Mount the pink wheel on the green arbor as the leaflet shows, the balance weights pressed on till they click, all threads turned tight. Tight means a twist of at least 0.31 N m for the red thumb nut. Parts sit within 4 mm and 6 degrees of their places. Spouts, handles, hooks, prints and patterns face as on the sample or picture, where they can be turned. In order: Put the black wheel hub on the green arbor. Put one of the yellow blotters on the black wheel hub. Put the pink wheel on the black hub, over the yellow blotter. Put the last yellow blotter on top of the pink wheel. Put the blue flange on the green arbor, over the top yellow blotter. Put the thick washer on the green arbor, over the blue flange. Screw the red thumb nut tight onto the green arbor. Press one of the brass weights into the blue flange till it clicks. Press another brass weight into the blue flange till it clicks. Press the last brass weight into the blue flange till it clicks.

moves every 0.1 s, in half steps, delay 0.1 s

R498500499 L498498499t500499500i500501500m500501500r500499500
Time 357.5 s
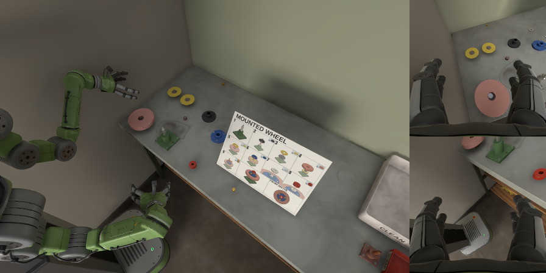C556 R425720337464562570593533517126t518426647i518574647m482574647r482426647e373700283 L388692466565559547551511415126t518574647i518426647m482426647r482574647e323700379

L509504489497500503500t500494500i500506500m500506500r500494500
L525514474495498506500t500488500i500512500m500512500r500488500
R500498497 L542522457487498512500t500489500i500512500m500512500r500489500
L554528446480496520500t500491500i500511500m500511500r500489500
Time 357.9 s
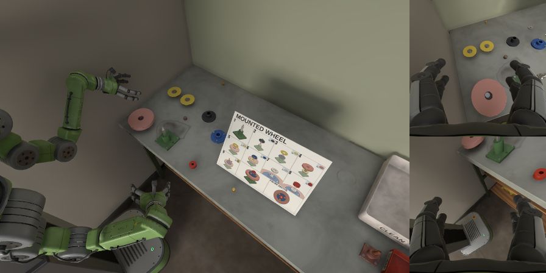C556 R425720337464562570593533517126t518426647i518574647m482574647r482426647e373700283 L391694463563563545552510415113t518565647i518435647m482435647r482565647e324700379

L555528444478496523500t500494500i500511500m500511500r500489500
L551528449479496522500t500495500i500511500m500511500r500489500
L543522455483496517500t500495500i500511500m500511500r500489500
L535518465488498511500t500493500i500511500m500511500r500489500
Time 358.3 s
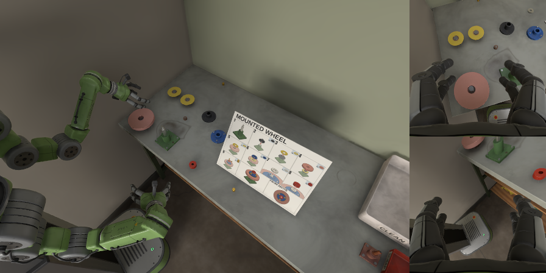C556 R425720337464562570593533517126t518426647i518574647m482574647r482426647e373700283 L403701452550578536553505415091t518556647i518449647m482449647r482551647e330697380

L523514473492498506500t500492500i500511500m500511500r500489500
L516508482496498505500t500491500i500512500m500512500r500489500
L509502489497500503500t500491500i500512500m500512500r500488500
Lt500491500i500512500m500512500r500488500
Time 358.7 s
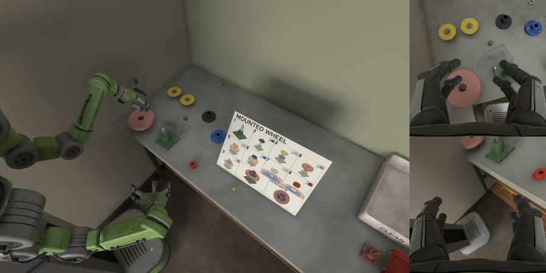C556 R425720337464562570593533517126t518426647i518574647m482574647r482426647e373700283 L408704446546583533554504416067t518546647i518462647m482462647r482538647e334695380

L498500499t500492500i500512500m500512500r500488500
Lt500489500i500506500m500506500r500494500
Lt500488500i500506500m500506500r500494500
Lt500487500
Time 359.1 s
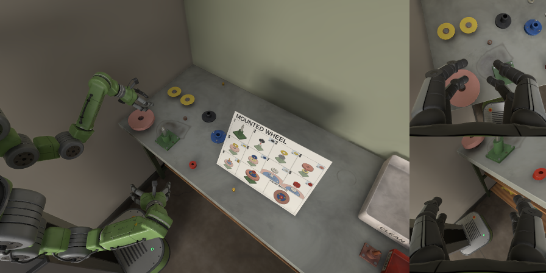C556 R425720337464562570593533517126t518426647i518574647m482574647r482426647e373700283 L408704446545583533554503416043t518534647i518474647m482474647r482527647e335695380

Lt500495498i500510497m500510497r500489497
L497496497t500485495i500524491m500524491r500475491
Lt500495499i500505499m500505499r500495499
Lt500501502i500491503m500491503r500509503
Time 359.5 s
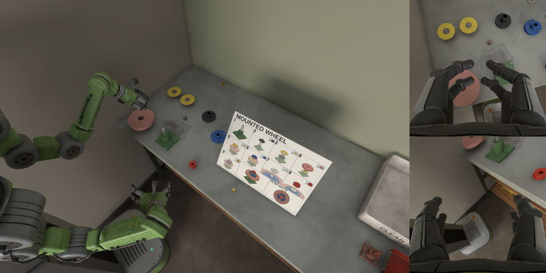C556 R425720337464562570593533517126t518426647i518574647m482574647r482426647e373700283 L408704446546583533554504416012t518519644i518490642m482490642r482510642e335695380

hold
hold
Lt500501500 B501500500
B506500502
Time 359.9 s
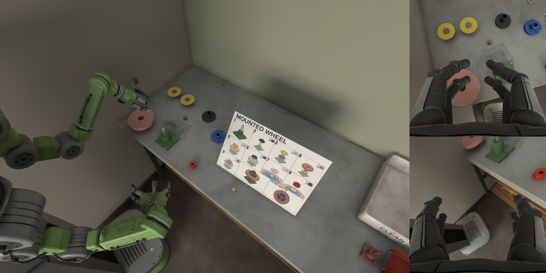C556 R425720337464562570593533517126t518426647i518574647m482574647r482426647e373700283 L408704446546583533554503416029t518523647i518478647m482478647r482522647e335695380

B515499506
B526498510
B535498514
B543498517
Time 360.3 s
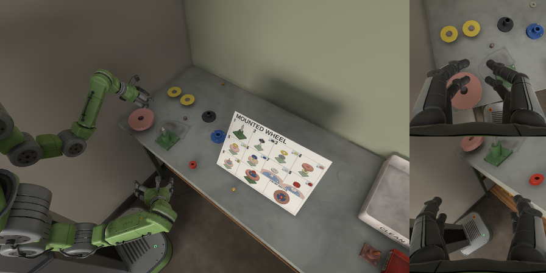C556 R429719343463562569592533519126t518426647i518574647m482574647r482426647e378700287 L410703451545582534556504417030t518523647i518477647m482477647r482523647e338695383

B549497519
B554497521
B555497522
B555497521
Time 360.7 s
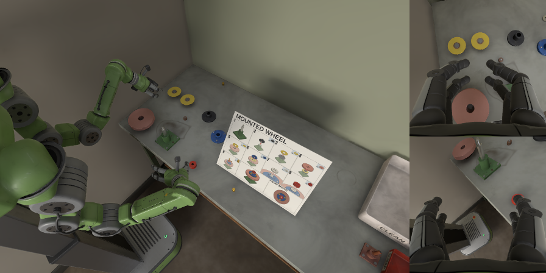C556 R446720362459562567591533525126t518426647i518574647m482574647r482426647e396700302 L420704470543583536561504420030t518523647i518477647m482477647r482523647e350695396

B552497520
B548497519
B542498517
B535498514
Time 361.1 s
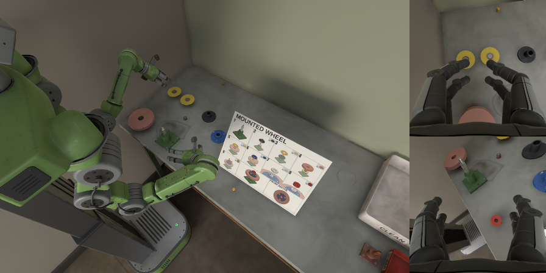C556 R460720383455562564589534530126t518426647i518574647m482574647r482426647e414700320 L428704488540583539565504424030t518523647i518477647m482477647r482523647e363695411

B526498510
B516499506
hold
hold
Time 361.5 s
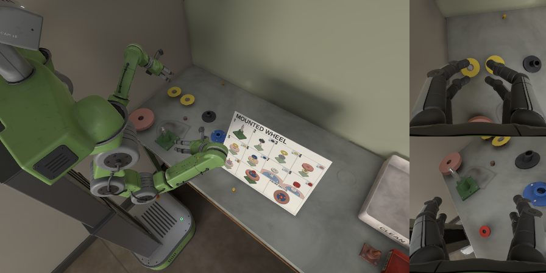C556 R466720392453562563588534532126t518426647i518574647m482574647r482426647e423700329 L431704497539583540567503426030t518523647i518477647m482477647r482523647e369695419

hold
hold
hold
hold
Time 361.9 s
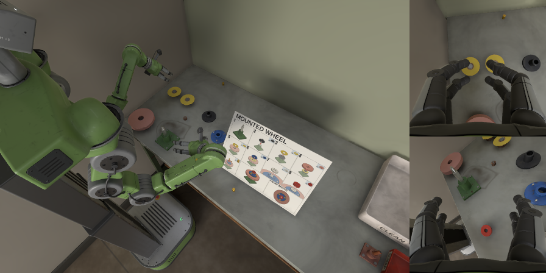C556 R465720391454562563589533532126t518426647i518574647m482574647r482426647e423700329 L430703496540583540567503426030t518523647i518477647m482477647r482523647e369695419

hold
hold
hold
hold
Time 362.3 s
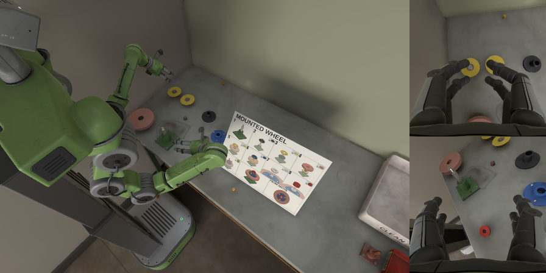C556 R465720392453562563588534532126t518426647i518574647m482574647r482426647e423700329 L431704497539583540567503426030t518523647i518477647m482477647r482523647e369695419

L517508486497500503500
L538522473494498505500
L559534461491496508500
L571540451486496512500
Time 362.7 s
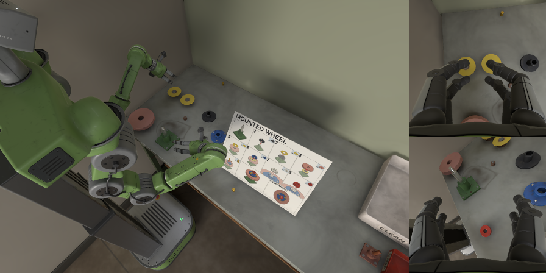C556 R465720391454562563589533532126t518426647i518574647m482574647r482426647e423700329 L436707493537585538568503427030t518523647i518477647m482477647r482523647e371694419

L577542446482496513500
L579542444479496515500
L579544444479494518500
L580542446477494519500
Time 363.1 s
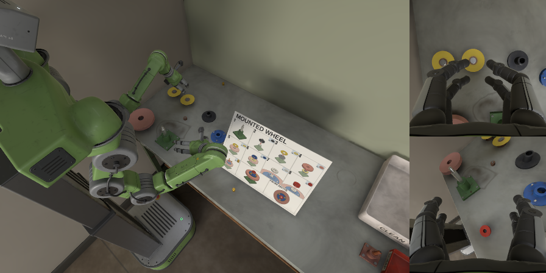C556 R465720391453562563589533532126t518426647i518574647m482574647r482426647e423700329 L452717481526593526570501429030t518523647i518477647m482477647r482523647e380691419

L580542446476494521500
L578542447477494519500
Re501498502 L576544447480494517500e577462514
L572542449482494513500
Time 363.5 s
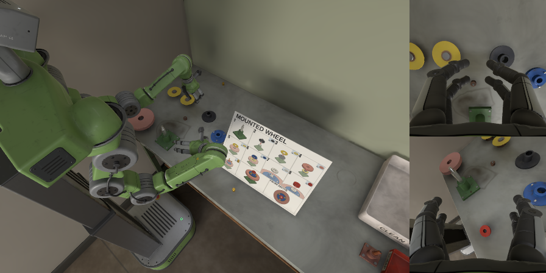C556 R465720391454562563589533532126t518426647i518574647m482574647r482426647e423700329 L469727470510599511573500432030t518523647i518477647m482477647r482523647e397682423

L562538456486496509500
L550534463491498508500
L536534472494498505500
L524530482494498502500
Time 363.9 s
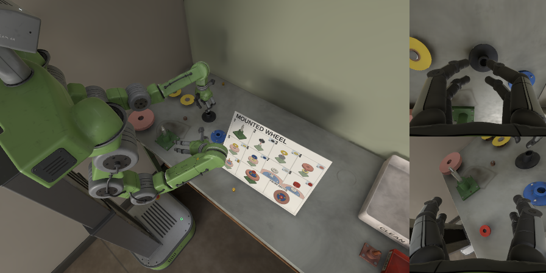C556 R465720391453562563589533532126t518426647i518574647m482574647r482426647e423700329 L482735460501600502575501434030t518523647i518477647m482477647r482523647e411673425

L511526491
L502518499
L497510500
hold
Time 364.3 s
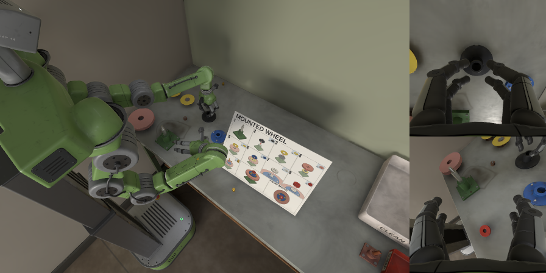C556 R465720391453562563588533532126t518426647i518574647m482574647r482426647e423700329 L485741458500600500576500435030t518523647i518477647m482477647r482523647e415669425

hold
hold
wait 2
L496498501
hold
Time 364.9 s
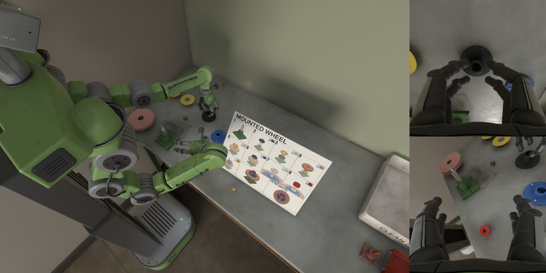C556 R465720391453562563588533532126t518426647i518574647m482574647r482426647e423700329 L485741459500600500576500435030t518523647i518477647m482477647r482523647e415670425

hold
hold
L494510502
L493522504
L494528502
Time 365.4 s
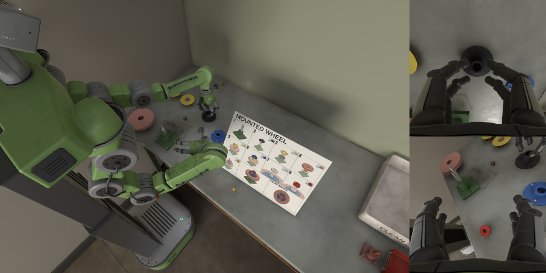C556 R465720391453562563588533532126t518426647i518574647m482574647r482426647e423700329 L485742459500600500576500435030t518523647i518477647m482477647r482523647e415670425

L496526501
L497520500
L497512500
hold
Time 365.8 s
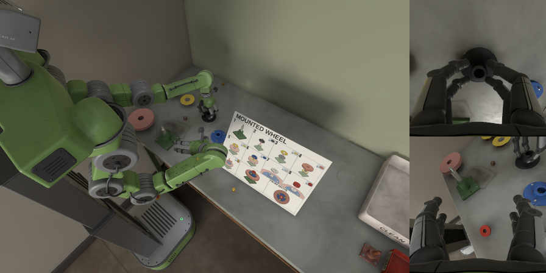C556 R465720391453562563588533532126t518426647i518574647m482574647r482426647e423700329 L484748459500600500576500435030t518523647i518477647m482477647r482523647e416670426

L496502498
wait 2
Lt500497500i500503500m500503500r500497500
Lt500495500i500505500m500505500r500495500
Lt500495500i500505500m500505500r500494500
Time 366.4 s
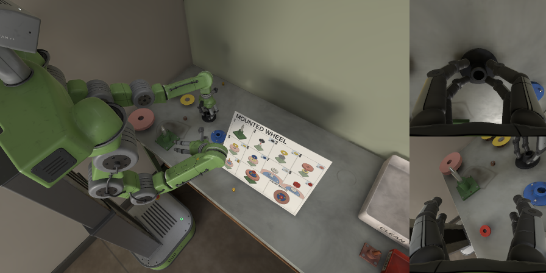C556 R465720391453562563588533532126t518426647i518574647m482574647r482426647e423700329 L484748459500600500576500435029t518522647i518477647m482477647r482522647e416670426

Lt500495500i500505500m500505500r500494500
Lt500495500i500505500m500505500r500494500
Lt500495500i500505500m500505500r500494500
Lt500495500i500505500m500505500r500494500
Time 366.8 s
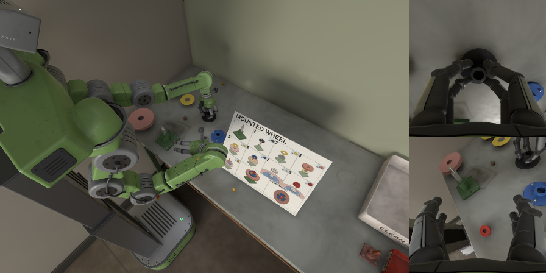C556 R465720391453562563588533532126t518426647i518574647m482574647r482426647e423700329 L484748459500600500576500435016t518516647i518484647m482484647r482516647e416670426

Lt500495500i500505500m500506500r500494500
Lt500499500i500502499m500502499r500497499
Lt500494497i500510495m500511495r500489495
Lt500488494i500518491m500519491r500481490
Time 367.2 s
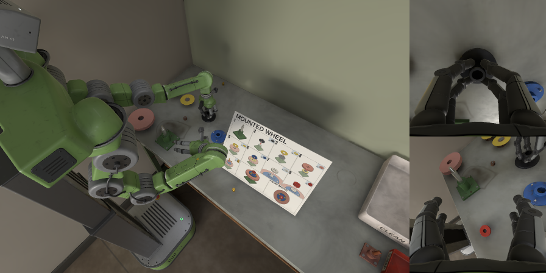C556 R465720391453562563588533532126t518426647i518574647m482574647r482426647e423700329 L484748459500600500576500435009t518512647i518487647m482486648r482512648e416670426

Lt500485492i500523488m500523488r500477487
Li500521490r500478489
Lm500520490
Lt499488494
hold
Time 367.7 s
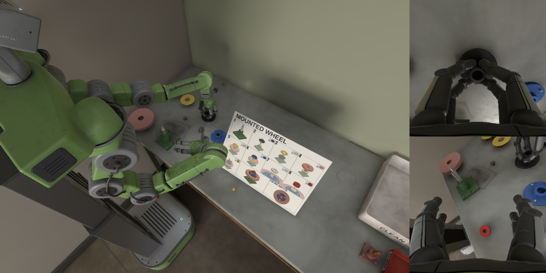C556 R465720391453562563588533532126t518426647i518574647m482574647r482426647e423700329 L484749459500600500576500435004t519509645i518490645m482490645r482510646e416670426

hold
hold
hold
L496494498
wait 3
R497494500e504498502 L497488500e504490502
R497480500e504484502 L497476500e504476502
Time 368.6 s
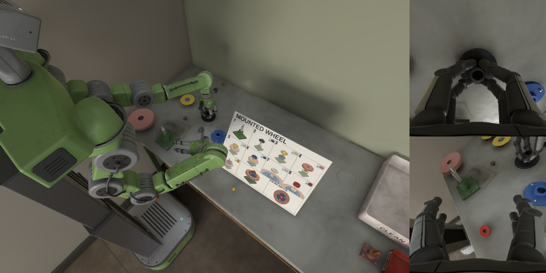C556 R465720391453562563588533532126t518426647i518574647m482574647r482426647e423700329 L484749459500600500576500435004t519509645i518490645m482490645r482510646e416670426

R499464498e504470502 L497460500e501466502
R497454497e504462502 L496448498e500464500
R496454498e504462502 L496448498e500462500
R496460498e503464500 L497456497e504460502
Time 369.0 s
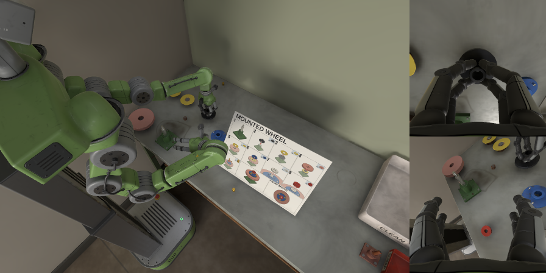C556 R466713391453562563588533532126t518426647i518574647m482574647r482426647e423694329 L484742459500600500576500435004t519509645i518490645m482490645r482510646e415665426

R497474500e500468500 L496472498e505458503
hold
hold
hold
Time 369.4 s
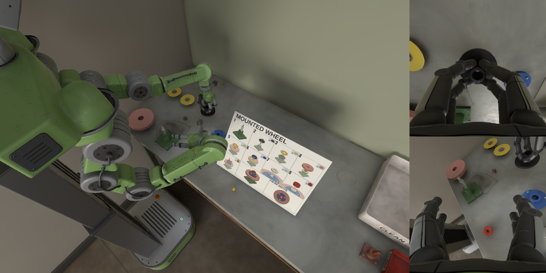C556 R465708391453562563588533532126t518426647i518574647m482574647r482426647e423688329 L484736459500600500576500435004t519509645i518490645m482490645r482510646e416658426

hold
R496498498
L489490493500502500500
L473482484500508500500
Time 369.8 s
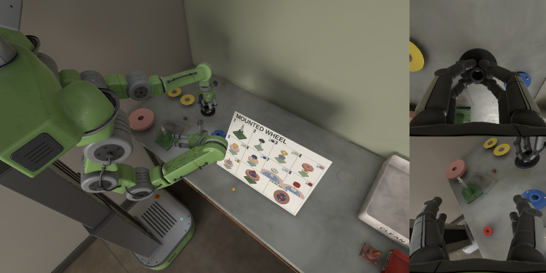C556 R465708392453562563588534532126t518426647i518574647m482574647r482426647e423688329 L484736459500600500576500435004t519509645i518490645m482490645r482510646e416658426

L453472469500514500500
L431462456500520500500
L421456449500526500500e427556460
L419454448500532500500e431546461
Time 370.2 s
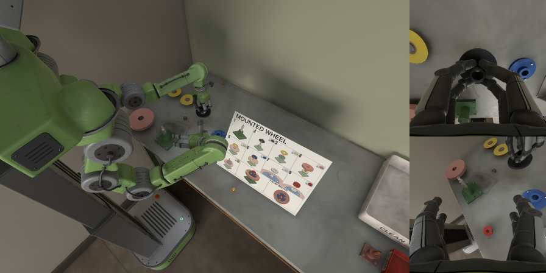C556 R466708392453562563588534532126t518426647i518574647m482574647r482426647e423688329 L476731453500600500569500428004t519509645i518490645m482490645r482510646e405668420

L425456451498536501500
L431462456500538503500
R499500498 L435466458500536503500
L435466458500536503500
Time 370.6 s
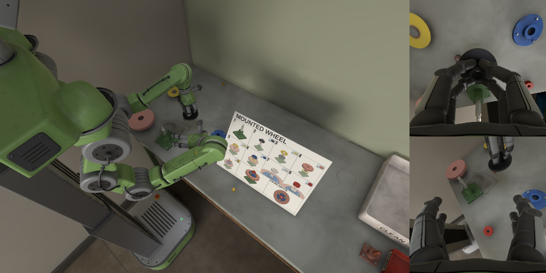C556 R465708391453562563588533533126t518426647i518574647m482574647r482426647e423688329 L460722443501600501549500413004t519509645i518490645m482490645r482510646e390676412

L433464457500536503500i501520490m501519491r501478489
L430462454498536501500
L429462453498536501500
L428464451498532504500
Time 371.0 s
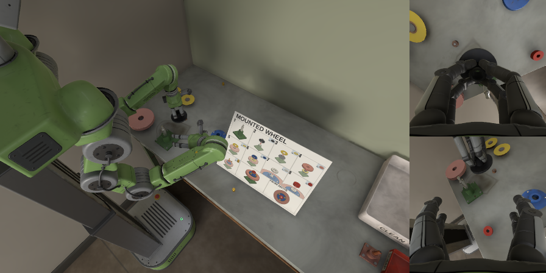C556 R465708391453562563588534533126t518426647i518574647m482574647r482426647e423688329 L446715434501600501525501403003t519509645i518490645m482490645r482510646e377677405

L430470454498528504500
L437480456498522501500
L449494464498516501500
L465512477498510501500
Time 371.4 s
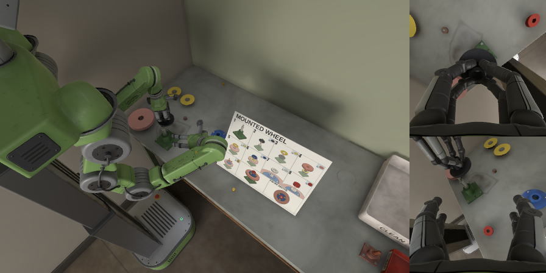C556 R465708391453562563588533532126t518426647i518574647m482574647r482426647e423688329 L432709424501600501504501400003t519509645i518490645m482490646r482510646e363674399

L481522487498506501500
L490520495
L497512497
L499506498
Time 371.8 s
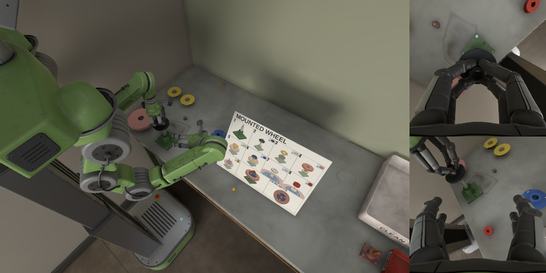C556 R465708391453562563588533532126t518426647i518574647m482574647r482426647e423688329 L427713421501600500499500400003t519509645i518490645m482490646r482510646e358677397

hold
hold
Li501520491m501519491r501479489
Li501520491m501519491r501479489
L499500498i501520490m501519491r501479489
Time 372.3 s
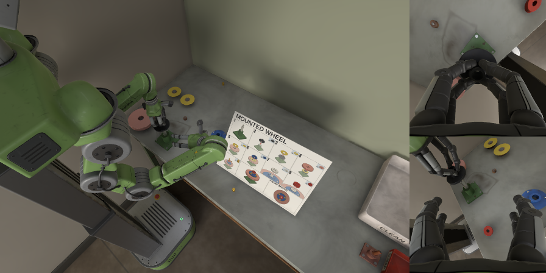C556 R465708391453562563588533532126t518426647i518574647m482574647r482426647e423688329 L427714421500600500499500400004t519509645i518490645m482490646r482510646e358677397

Li501520490m501519491r501479489
Li501520490m501519491r501479489
Li501520490m501519491r501479489
Li501520490m501519491r501479489
Li501520490m501519491r501479489
L499500498i501520490m501519491r501479489
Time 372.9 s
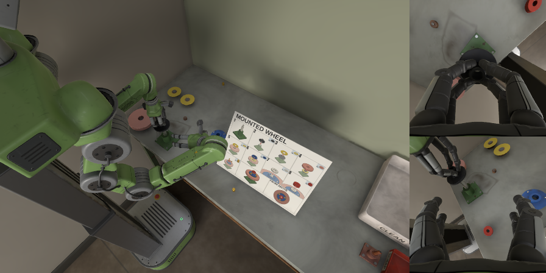C556 R465708391453562563588533532126t518426647i518574647m482574647r482426647e423688329 L427714421500600500499500400004t519509645i518490646m482490646r482510646e358678397

L499506498i501520490m501519491r501479489
L499514498i501520490m501519491r501479489
L499524498i501520490m502519491r501479489e493508498
L496534498i502520490m502519491r502479489e490506498
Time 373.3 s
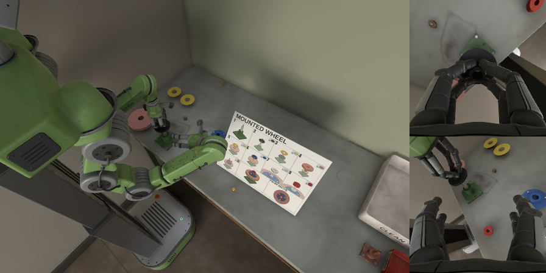C556 R465708391453562563588533532126t518426647i518574647m482574647r482426647e423688329 L427717421500600500499500400004t519509645i518490646m482490646r482510646e358679397

L496538498i502520490m502519491r502479489e489506496
L497540500i502520490m502519491r502479489e492514496
L499540498i502520490m502519491r502479489
L499538498i502520490m502519491r502479489
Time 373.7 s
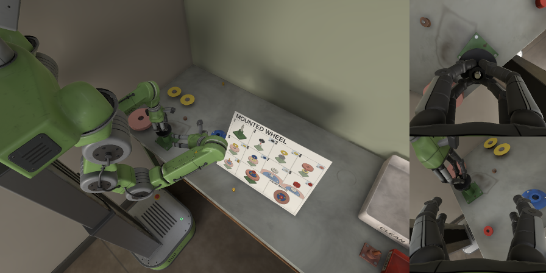C556 R465708391453562563588533532126t518426647i518574647m482574647r482426647e423688329 L427726421500600500499500400004t519509645i518490646m482490646r482510646e356681397

L499530498i502520490m502519491r502479489
L499524498i502520490m502519491r502479489
L499514498i502520490m502519491r502479489
L499506498i502520490m502519491r502479489
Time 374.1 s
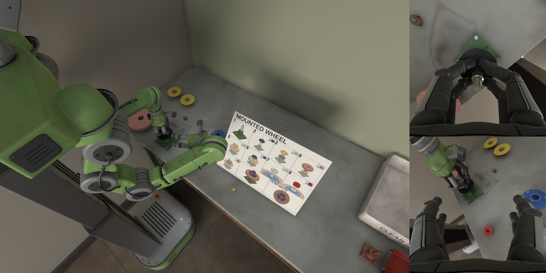C556 R465708391453562563588533532126t518426647i518574647m482574647r482426647e423688329 L427733421500600500499500400004t519509645i518490646m482490646r482510646e355684396

L499500498i502520490m502519491r502479489
Li502520489m502519490r502479489
Li502520490m502519491r502479489
Li502520490m502519491r502479489
L499500498t499493497i501512495m501511496r501488495
Lt500499500i500501500m500501500r500499500
Lt500501500i500499500m500499500r500501500
